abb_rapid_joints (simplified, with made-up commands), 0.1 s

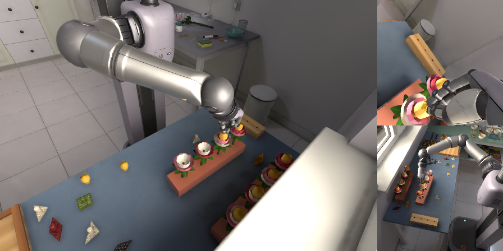R joints 111 40 62 83 -37 -59 -70, 522 -69 161, 3 1 -100, -6 100 1, 0, tips 13 36 104, 20 43 105, 5 42 105, -8 34 51. Torso joints 704. Base. Camera 723 -423 549, -51 50 -70, 66 75 6
MoveAbsJ [111.2,39.9,61.8,83.2,-37.0,-59.5,-69.9], v10, fine, tool0;
g_MoveTo 0.0;
Set_thumb [12.7,35.7,104.3];
Set_index [20.1,43.1,104.9];
Set_middle [5.2,41.9,105.1];
Set_ring [-8.1,34.2,51.1];
Set_torso [704.2];
Set_base [0.0,0.0,0.0];

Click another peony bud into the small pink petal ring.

MoveAbsJ [110.9,40.0,61.6,83.3,-37.1,-59.1,-70.1], v20, fine, tool0;
Set_thumb [12.8,39.4,103.1];
Set_index [19.3,40.7,104.2];
Set_middle [4.7,39.1,103.8];
Set_ring [-8.2,34.2,50.9];
